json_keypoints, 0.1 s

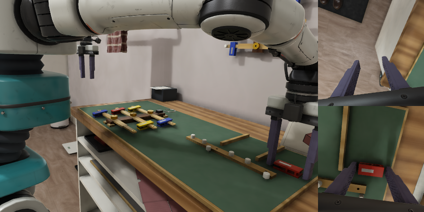R 401 -609 27, 0 0 -100, -22 -97 0, 71. L 523 412 140, 0 0 -100, 24 -97 0, 54. Base. Camera -180 -663 279, 76 61 -23, 63 -78 4
{"right": {"points": [401.8, -608.6, 146.6, 411.6, -564.5, 26.4, 391.2, -653.7, 26.8]}, "left": {"points": [522.2, 412.2, 259.7, 531.7, 375.6, 139.9, 513.5, 447.8, 139.6]}, "base": [0.0, 0.0, 0.000]}

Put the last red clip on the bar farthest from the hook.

{"right": {"points": [400.9, -608.7, 146.4, 409.2, -574.4, 26.3, 393.3, -644.1, 26.5]}, "base": [0.3, 0.0, 0.000]}
